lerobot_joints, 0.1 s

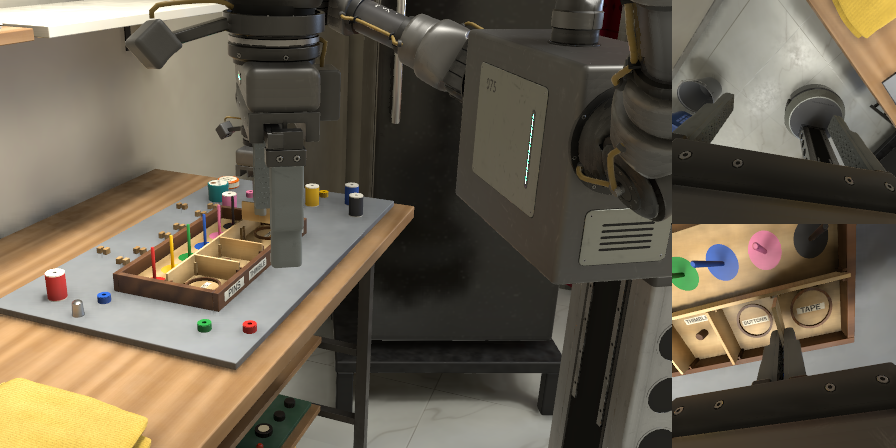R joints 119 49 -126 124 -69 8 12, 436 -346 90, 0 0 -100, -52 -85 0, 3. L joints -29 147 36 89 -82 47 125, 499 405 352, 0 0 -100, 0 -100 0, 110. Torso joints 636. Camera 560 926 549, -19 -91 -36, -98 19 2
{"right_j1.pos": 119.1, "right_j2.pos": 49.1, "right_j3.pos": -126.2, "right_j4.pos": 123.8, "right_j5.pos": -68.9, "right_j6.pos": 8.0, "right_j7.pos": 11.6, "right_grip.pos": 3, "left_j1.pos": -29.4, "left_j2.pos": 146.7, "left_j3.pos": 36.1, "left_j4.pos": 88.7, "left_j5.pos": -81.8, "left_j6.pos": 47.0, "left_j7.pos": 124.9, "left_grip.pos": 100, "t1.pos": 635.6}

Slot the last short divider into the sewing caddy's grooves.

{"right_j1.pos": 118.3, "right_j2.pos": 49.0, "right_j3.pos": -126.3, "right_j4.pos": 123.7, "right_j5.pos": -68.6, "right_j6.pos": 7.3, "right_j7.pos": 11.7, "right_grip.pos": 0, "left_j1.pos": -29.4, "left_j2.pos": 146.7, "left_j3.pos": 36.1, "left_j4.pos": 88.7, "left_j5.pos": -81.8, "left_j6.pos": 47.0, "left_j7.pos": 124.9, "left_grip.pos": 100, "t1.pos": 635.6}
